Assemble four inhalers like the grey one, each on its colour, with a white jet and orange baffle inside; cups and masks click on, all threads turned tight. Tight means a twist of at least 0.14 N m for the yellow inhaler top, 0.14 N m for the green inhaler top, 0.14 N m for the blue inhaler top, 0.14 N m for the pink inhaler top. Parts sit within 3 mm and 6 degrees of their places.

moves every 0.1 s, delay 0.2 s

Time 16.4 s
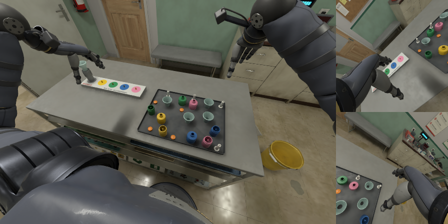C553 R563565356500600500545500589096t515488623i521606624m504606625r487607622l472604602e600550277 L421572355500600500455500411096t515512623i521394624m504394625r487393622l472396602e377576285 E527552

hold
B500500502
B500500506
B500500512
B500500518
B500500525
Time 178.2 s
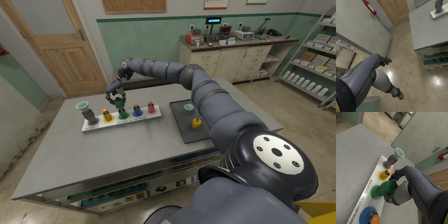C545 R430608380500600500401500485042t515515625i523572626m506573626r490543556l478542551e523555350 L355571204500600500565500424096t515512623i521394624m504394625r487393622l472396602e402577137 E459545

R498502498506499497500
R497504497505500498500
R499507499
R500511500
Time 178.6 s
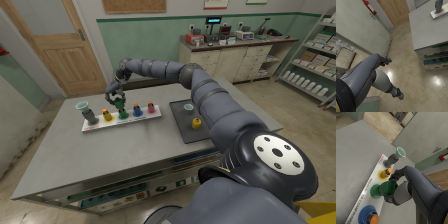C545 R429609379503600506401503485042t515515625i523572626m506573626r490543556l478542551e523554350 L355572204500600500565500424096t515512623i521394624m504394625r487393622l472396602e402577137 E459545

R501513501
R500513500
R500510500
R500507499
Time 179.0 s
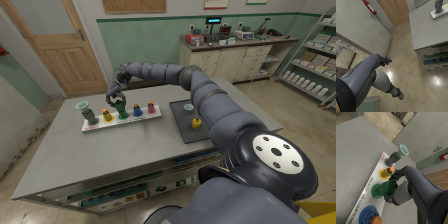C545 R429614379503600506401503485042t515515625i523572626m506573626r490543556l478542551e523557350 L355571204500600500565500424096t515512623i521394624m504394625r487393622l472396602e402577137 E459545

R501505500
R501504500
R500502501500502500500e500494500
R500502501500514500500e505485502
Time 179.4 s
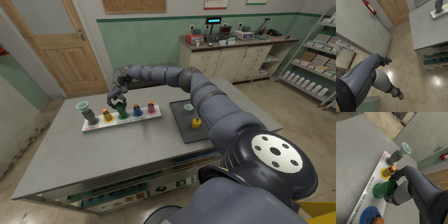C545 R429616379502600506401503485042t516515625i523571625m506572625r490543556l478542551e522558350 L355571204500600500565500424096t515512623i521394624m504394625r487393622l472396602e402577137 E459545

R500502501501528500500t500514498i500495499m500494498
R500502501501534501500t500517497
R501502501501534502500t501517497i500494499m499493498
R501502501501533502500
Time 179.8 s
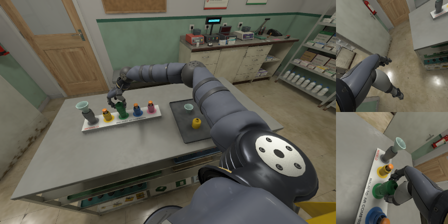C545 R429616380503600506402502518042t515515625i524571625m506572625r490543556l478542551e525550351 L355571204500600500565500424096t515512623i521394624m504394625r487393622l472396602e402577137 E459545

R501502500501534502500e495494499
R501502500501537502500e494510500
R501502501501541502500
R501502501501544502500
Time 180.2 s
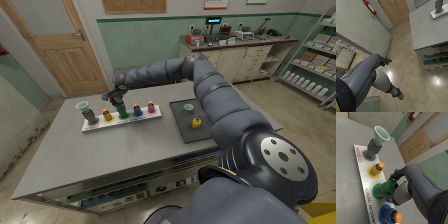C545 R429616380503600506423498564041t515517624i524572625m506574625r490543556l478542551e524547350 L355572204500600500565500424096t515512623i521394624m504394625r487393622l472396602e402577137 E459545

R501502501501546503500
R501502500502548503500e463502488
R501502500502548502500
R502502500501548502500t502514498i498491498m500490497
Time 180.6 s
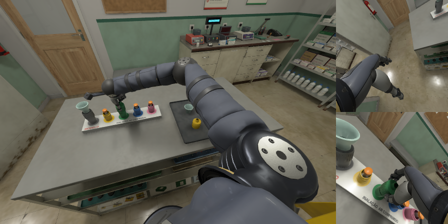C545 R429616380502600506487494599041t515517624i524573626m506574625r490543556l478542551e512548347 L355571204500600500565500424096t515512623i521394624m504394625r487393622l472396602e402576137 E459545

R502502499501543502500
R502502499501526500500
R501502498500510499500
hold
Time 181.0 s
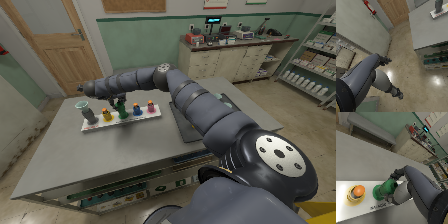C545 R430616380502600506534493594041t516517624i524573626m506574625r490543556l478542551e498552341 L355571204500600500565500424096t515512623i521394624m504394625r487393622l472396602e402576137 E459545

R501502498500500500500
hold
hold
R501501499t500510499i499494499m500493498
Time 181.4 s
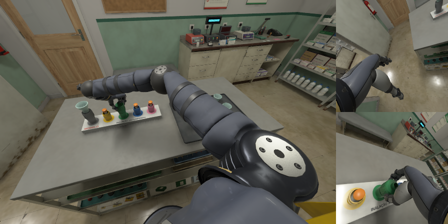C545 R429616380502600506536494593041t516517624i524573626m506574625r490543556l478542551e498552340 L355571204500600500565500424096t515512623i521394624m504394625r487393622l472396602e401576137 E459545

Rt500503500i500498500m500498500
R502499499497500501500t500499500i500501500m500501500
R503498501494499502500t500498500i500502500m500502500
R500495512495497502500t500497500i500503500m500503500e502497502
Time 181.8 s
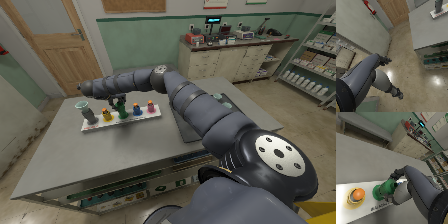C545 R430616380501600504536495593043t517516624i524574626m506575626r490543556l478542551e498552341 L355571204500600500565500424096t515512623i521394624m504394625r487393622l472396602e402577137 E459545

R497493524498495501500t499496500i500505500m500505500e497496498
R495494526500494500500t499493500i500512500m500511500r500499502l500498504
R496497524500494500500t498498500r500498506l500499503
R502498522500494500500t496503500i500507499r500498504l501497504 L500499502
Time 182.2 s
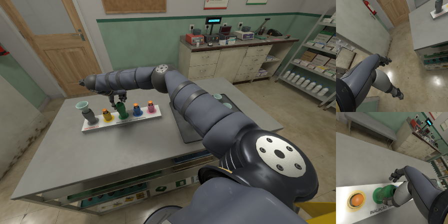C545 R428614387500600500530500595064t518501624i524580626m506580626r490543556l478541552e497551341 L355571204500600500565500424096t515512623i521394624m504394625r487393622l472396602e401576137 E459545

R509499519500493500500t495506500r500497504l501499504 L502499502
R515499514501493500500t492508500r500498504l501499504
R519499509500493500500t488509500
R520500501500492500500t486504500l500500502
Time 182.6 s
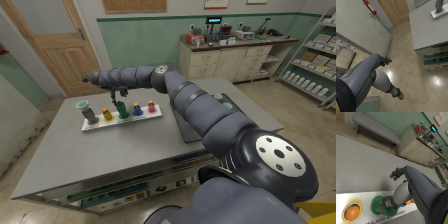C545 R430614394500600500522500598068t527504624i524587625m506587625r490539562l479539557e500551341 L355571204500600500565500424096t515512623i521394624m504394625r487393622l472396602e402576137 E459545

R519501494500492499500t484498500r500501501
R512501486499492500500t484491499r500501501l500500501
R504501482499492500500t489490499r500501501 L500500498
R497500481500492500500t494490499r500501501
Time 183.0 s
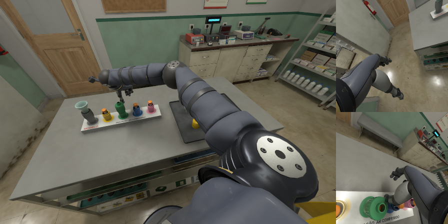C545 R436614393500600500513500599059t512513624i524587625m506587625r490540565l479539559e509550346 L355570204500600500565500424096t515512623i521394624m504394625r487393622l472396602e401576137 E459545

R494500483500492500500t500492500
R490500487500493500500t506497501e496495499
R486500490500494500500t509500501e490498497
R483500495500494500500t508502501e487502496
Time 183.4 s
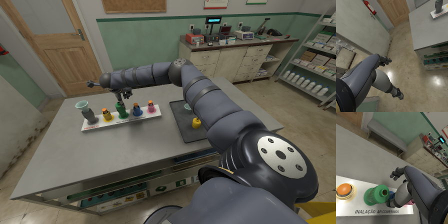C545 R433615386500600500501500600069t507503624i524587625m506587625r490540566l479539559e512550347 L355571204500600500565500424096t515512623i521394624m504394625r487393622l472396602e401577137 E459545

R481501500500493500500t509503501e487503495
R482501506500494500500t508506501
R485500512500494500500t507508501
R491501517500494500500t505510501
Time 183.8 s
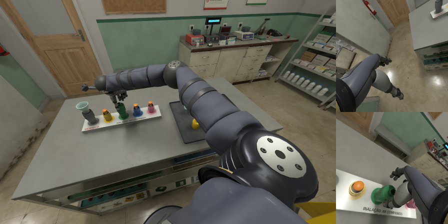C545 R426615385500600500492500600073t514499624i524587625m506587625r490541566l479539559e507550345 L355571204500600500565500424096t515512623i521394624m504394625r487393622l472396602e402577137 E459545

R497501519500494500500t501510501
R505501519500494500500t497510500
R510501517500494500500t493509500
R515501513500494500500t491505500 L501499501
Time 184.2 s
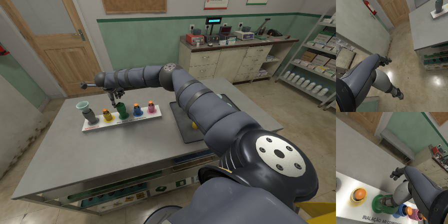C545 R424615391500600500483500599065t525507625i524587625m506587625r490541566l479539559e505552344 L355571204500600500565500424096t515512623i521394624m504394625r487393622l472396602e402577137 E459545

R519501507501493500500t489500500
R519502499500492500500t486494500
R517503492500493499500t487489500
R511502485500493500500t490485500
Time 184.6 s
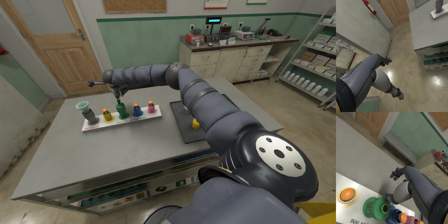C545 R429615394499600500474500597052t518520624i524587625m506587625r490541566l479539559e513552347 L355571204500600500565500424096t515512623i521394624m504394625r487393622l472396602e402577136 E459545

R504501482500493500500t496484499
R498500482500493500500t500487499e507496502
R493500483500493500500t503490499e501495500 L500500499
R489500486500493500500t506494500
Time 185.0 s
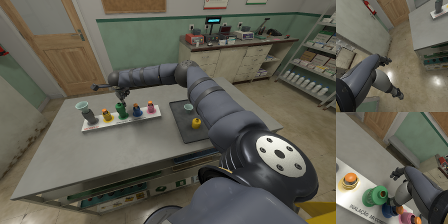C545 R431616388500600500464500593067t507504623i524587625m506587625r490541566l479539559e519551349 L355571204500600500565500424096t515512623i521394624m504394625r487393622l472396602e402577137 E459545

R485501489500494500500t506498500
R482501495500494500500t506502501
R482501501500494500500t505504501
R484500507500494500500t505506501
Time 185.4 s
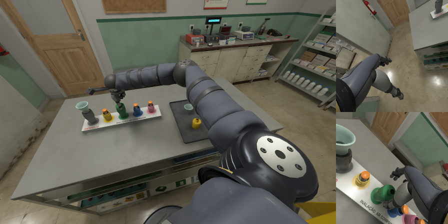C545 R424616384500600500454500589074t513497623i524587625m506587625r490541566l479539559e515551348 L355571204500600500565500424096t515512623i521394624m504394625r487393622l472396602e402577137 E459545

R487501512500494500500t503508501
R492501516500493500500t500509501
R499501519500494500500t497510501 L500500502
R507501519500494500500t494510500
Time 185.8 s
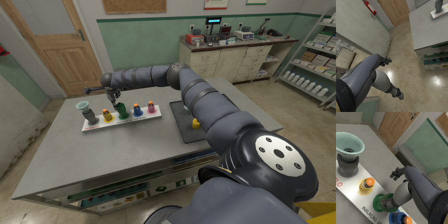C545 R419616387500600500447500585072t522500624i524587625m506587625r490541566l479539559e510553347 L355571204500600500565500424096t515512623i521394624m504394625r487393622l472396602e402577137 E459545

R513501517501493500500t490507500
R519502513501493500500
R520503508500493499500t485495500
R512503510500493499500t486488500
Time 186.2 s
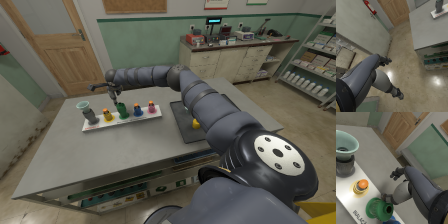C545 R422615392499600500439500579053t523519624i524587625m506587625r490541566l479539559e514554347 L355572204500600500565500424096t515512623i521394624m504394625r487393622l472396602e402577137 E459545

R503503512500493500500t490484499
R508501504500493500500t497490500e510499503
R519500492500493500500t504498500e528493508 L499501499
R523499481501493500500t506501501
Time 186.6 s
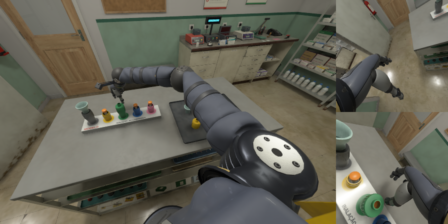C545 R427616395500600500431501572067t509505624i524587625m506587625r490541566l479539560e517555348 L355572204500600500565500424096t515512623i521394624m504394625r487393622l472396602e402577137 E459545

R518499473500494500500
R506499468500494500500
R495500468500492500500
R493501479499481500500
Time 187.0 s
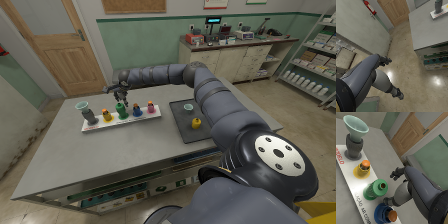C545 R431616385500600500425499566065t514507625i524587625m506587625r490541566l479539560e527553351 L355571204500600500565500424096t515512623i521394624m504394625r487393622l472396602e401577137 E459545

R497501492499470499500
R501500501500465500500
R501500502500465501500
R500500501500476501500
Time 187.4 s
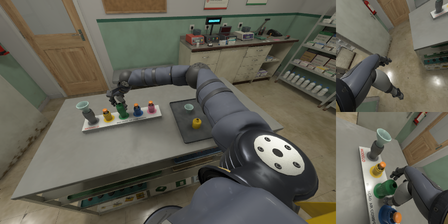C545 R430616380500600500404500528065t514507625i524587625m506587625r490541566l479539560e529556351 L355571204500600500565500424096t515512623i521394624m504394625r487393622l472396602e402577137 E459545

R499500499500490500500
hold
R500499500
R501499501500499500500
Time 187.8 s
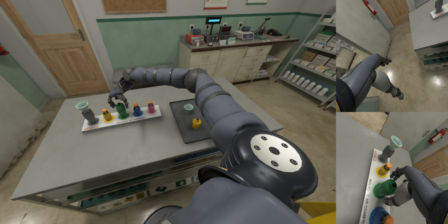C545 R430616380500600500401500513065t514507625i524587625m506587625r490541566l479539560e528559351 L355572204500600500565500424096t515512623i521394624m504394625r487393622l472396602e402577137 E459545

R501500501500487500500e494502499
R500500500500474500500
R499500500500477500500
hold
